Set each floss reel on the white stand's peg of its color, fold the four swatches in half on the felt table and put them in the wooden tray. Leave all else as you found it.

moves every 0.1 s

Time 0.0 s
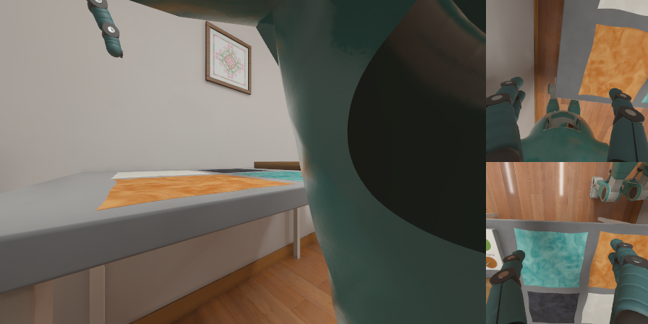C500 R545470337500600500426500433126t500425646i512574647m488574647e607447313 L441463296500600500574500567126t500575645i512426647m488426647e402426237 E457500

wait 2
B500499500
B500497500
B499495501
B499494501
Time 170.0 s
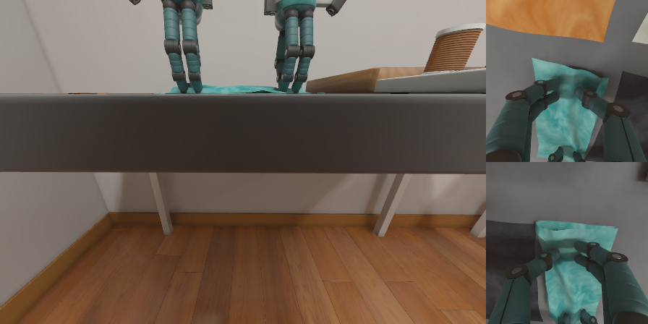C523 R520495334501600500509500400021t500481646i512519647m488518647e589440305 L478497326500600500491500600022t500520645i512481647m488481647e407439302 E500523

hold
Lm500501499
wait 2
Rt500496500 Lm500499500
R501499500t500487500i500509500m500508500 L500498500t500510501i500490500m500490501
R501496500t500482500i500512500m500513500 L500494500t500516501i500484500m500487501
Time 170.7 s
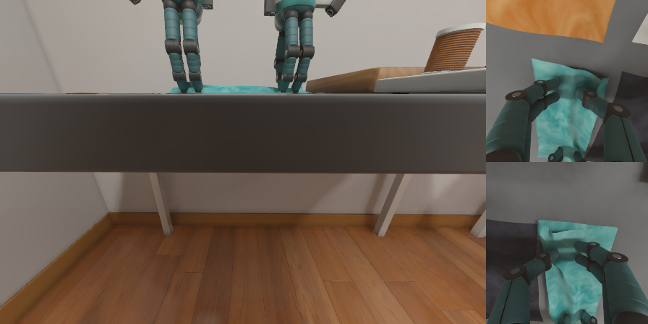C523 R520495334501600500510500400023t500479645i512519647m488519646e589440305 L478497326500600500490500600022t500520645i512481647m488481646e407439302 E500523

R500490500t500483500i500512500 L500488500t500512500i500487500
R499485500t500496500i500506500m500506500 L500483500t500505500i500495500
R500481502t500503500 L500479502t500500499m500498500
R500478504t500505500 L500475505t500499500
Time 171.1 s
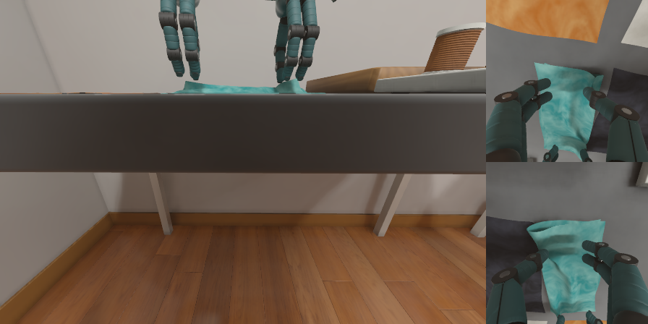C523 R520489334500600500510500400050t500464646i512531647m488531647e588438305 L478490327500600500490500600048t500533646i512468647m488469647e408436301 E500523

R501478510 L500476513i500501500
R501481519500501500500t500502500 L499483524500501500500
R502489526500502500500 L499491532500502500500
R503495530500502500500 L499496536500502500500
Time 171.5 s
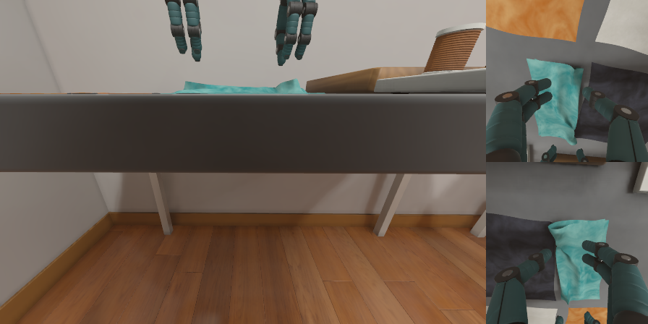C523 R521481340500600500509499400047t500467646i512531647m488531647e584435305 L477482334500600500491500600047t500533646i512468647m488469647e412435303 E500523

R503499531501502500500 L499499536501502500500
R503500531501503500500 L499501536501502500500
R503501531501503500500 L499501536501502500500e519501507
R503501532501502500500 L499500536500502500500
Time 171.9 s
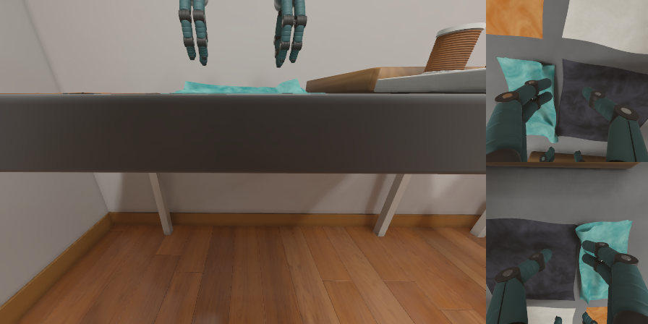C523 R522481355500600500505500400046t500468646i512531647m488531647e578437308 L477482352500600500495500600046t500532646i512469647m488469647e419436306 E500523

R504500532501502500500 L499499536501503500500
R503500531500502500500 L499501536
R503500530501502500500 L500501534501502500500
R502501528501502500500 L500501532501502500500
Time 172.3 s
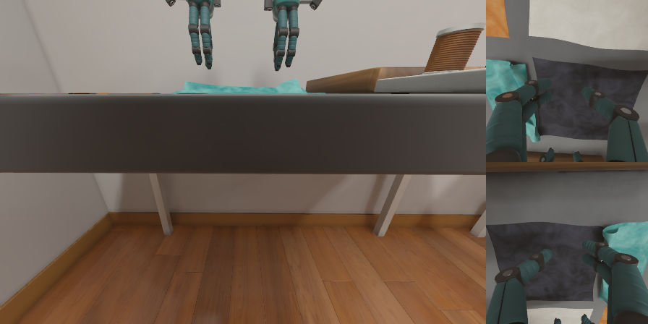C523 R524481369500600499502499400046t500468646i512531647m488531647e567439311 L476482367500600500499500600046t500532646i512469647m488469647e432438310 E500523

R502502524501502500500 L499502528501502500500
R502505520 L499505523
R501506514501501500500 L500507517
R500507508 L500508510501501500500
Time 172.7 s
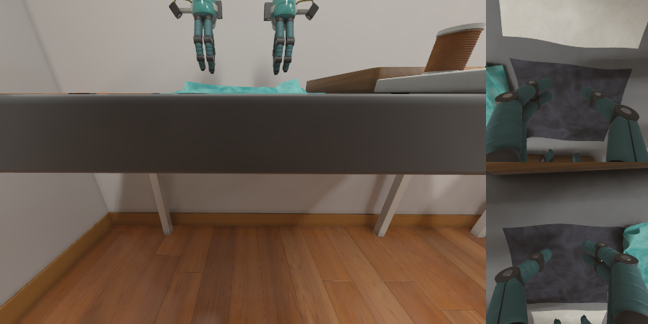C523 R524483377499600499500499400046t500468646i512531647m488531647e556441312 L476484377500600500500500600046t500532646i512469647m488469647e445441311 E500523

R501506504501501499500 L500506505
L500503502
hold
hold
